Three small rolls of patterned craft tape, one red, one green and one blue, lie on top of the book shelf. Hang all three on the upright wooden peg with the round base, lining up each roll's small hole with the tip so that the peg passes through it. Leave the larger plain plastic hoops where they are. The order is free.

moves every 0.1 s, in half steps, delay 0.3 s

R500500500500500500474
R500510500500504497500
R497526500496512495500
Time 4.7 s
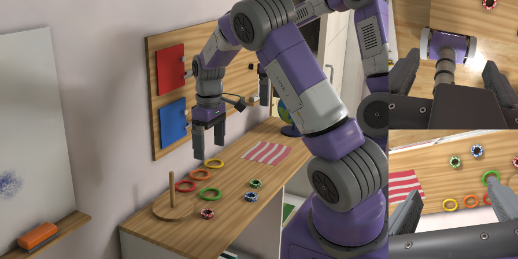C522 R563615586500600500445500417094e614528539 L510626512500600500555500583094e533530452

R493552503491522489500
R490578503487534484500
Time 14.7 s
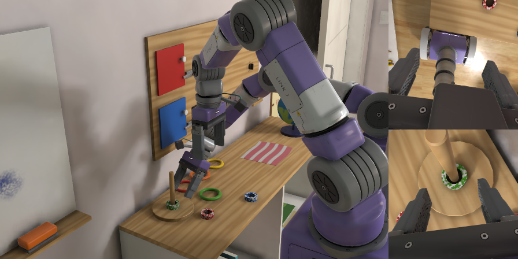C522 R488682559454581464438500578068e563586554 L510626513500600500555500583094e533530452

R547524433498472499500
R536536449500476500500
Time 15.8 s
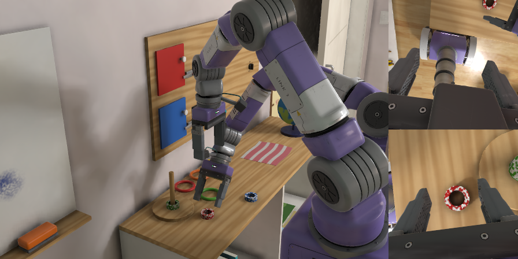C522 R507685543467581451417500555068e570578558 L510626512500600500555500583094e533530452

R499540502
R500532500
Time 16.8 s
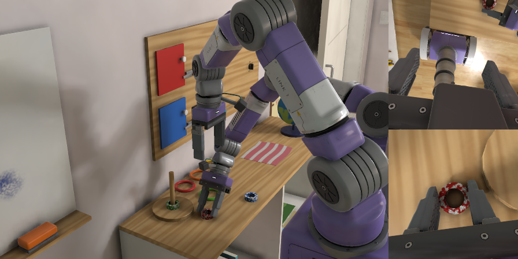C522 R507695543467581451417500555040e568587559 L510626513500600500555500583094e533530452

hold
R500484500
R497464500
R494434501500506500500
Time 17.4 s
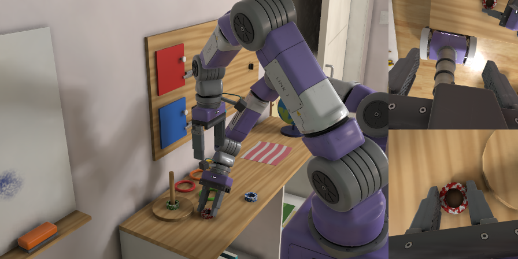C522 R507694543467581451417500555038e568586559 L510626513500600500555500583094e533530452

R481398506498518499500e523422482
R471402509498520499500e516430474
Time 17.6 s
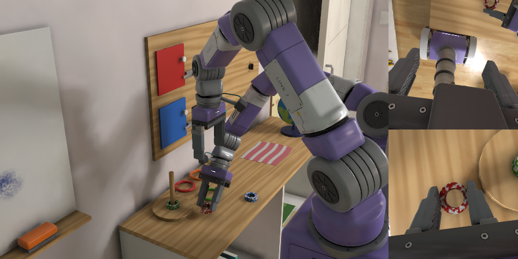C522 R507687543466581452418500557038e569580558 L510626513500600500555500583094e533530452

R458408514500520500500
R436428521500518500500
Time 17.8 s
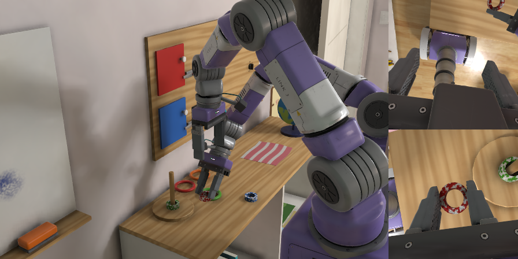C522 R505676543463581455422499563038e572570557 L510626512500600500555500583094e533530452

R418454526500518500500
R416482526500518500500
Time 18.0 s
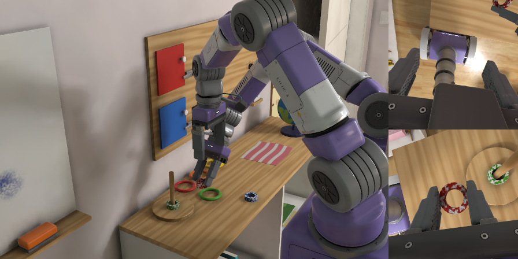C522 R502665545460581457427500568038e574562554 L510626512500600500555500583094e533530451

R424500525500516500500
R447506519
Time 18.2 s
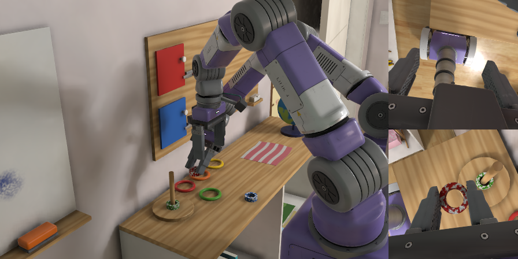C522 R496656547457581460432500573038e572558551 L510625512500600500555500583094e533530451

R469504510
R487502505
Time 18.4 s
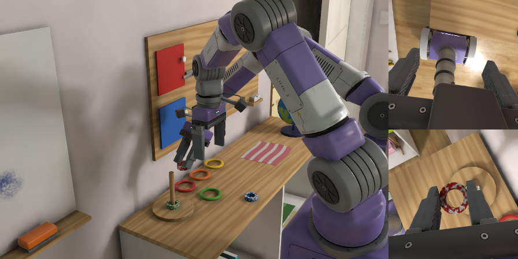C522 R486654550455581463437500578038e568561548 L510626513500600500555500583094e533530451

hold
hold
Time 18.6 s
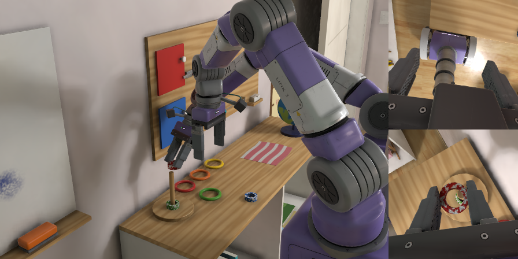C522 R480655552454581464440501580038e564565546 L509626513500600500555500583094e533530451

R502512501
R502524501
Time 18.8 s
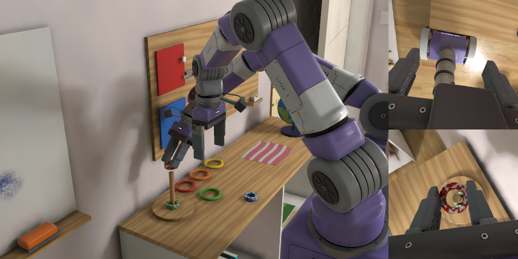C522 R478655552453581465440500580038e562566546 L510626513500600500555500583094e533530451

R500534500
R499542502
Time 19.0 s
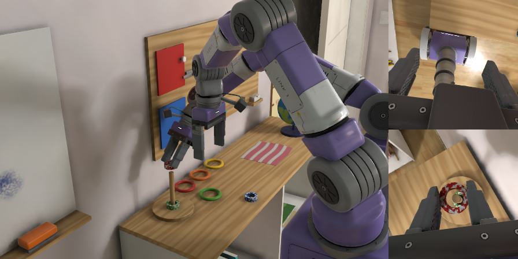C522 R478655552453581465440500580038e562566546 L510626512500600500555500583094e533530451

R500558500
R500570500
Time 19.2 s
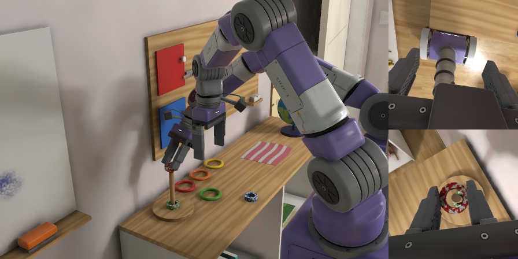C522 R478657553453581465440500580038e562568547 L510626512500600500555500583094e533530451

R500578500502502501500
R500578500
